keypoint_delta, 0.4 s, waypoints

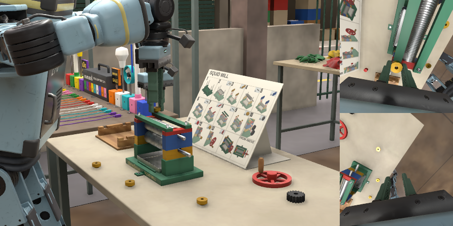R -37 229 1164, -1 100 0, -25 0 -97, 30. L -53 361 1622, 0 100 1, -85 0 -52, 27. Base. Camera 544, 0 23 97, 100 2 0

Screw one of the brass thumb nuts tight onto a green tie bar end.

R500500501 L500500500489500494511500505
